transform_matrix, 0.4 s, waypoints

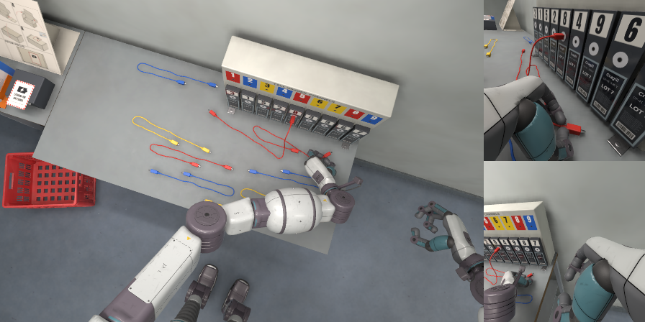R 653 -404 263, -8 59 -80, 100 5 -7, 13, tips 24 34 133, 26 82 135, 9 54 93. L 783 -121 2, 60 -9 -80, -16 -99 0, 0, tips 24 -42 132, 27 -70 135, 9 -56 79. Base. Camera 463 57 1286, 14 7 -99, 43 -90 -1
right matrix: -0.002 0.996 -0.084 0.653 0.806 0.051 0.590 -0.404 0.592 -0.067 -0.803 0.263; gripper: 0.013; thumb: 0.024 0.034 0.133; index: 0.026 0.082 0.135; middle: 0.009 0.054 0.093
left matrix: 0.785 -0.160 0.598 0.783 -0.129 -0.987 -0.094 -0.121 0.606 -0.003 -0.796 0.002; gripper: 0.000; thumb: 0.024 -0.042 0.132; index: 0.027 -0.070 0.135; middle: 0.009 -0.056 0.079
base: 0.000 0.000 0.000

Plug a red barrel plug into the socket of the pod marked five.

right middle: 0.009 0.054 0.092
left matrix: 0.779 -0.202 0.594 0.776 -0.163 -0.979 -0.120 -0.116 0.606 -0.004 -0.796 0.021; gripper: 0.010; thumb: 0.024 -0.034 0.133; index: 0.026 -0.080 0.135; middle: 0.009 -0.055 0.084
